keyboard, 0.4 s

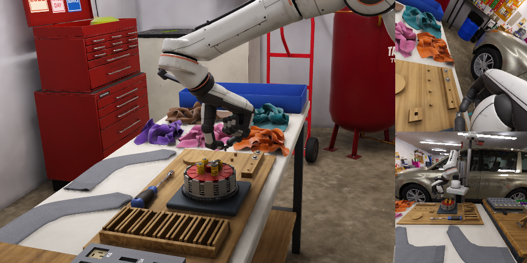R 59 395 1081, 2 100 0, 83 -1 55, 2, tips 25 50 155, 26 83 157, 9 64 90, -15 60 81, -31 59 73. Base. Camera 506, -1 30 95, 100 4 0

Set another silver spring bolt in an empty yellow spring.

> a46 r11 s52 q13 x2 middle 0 0 -1 ring 0 1 -1
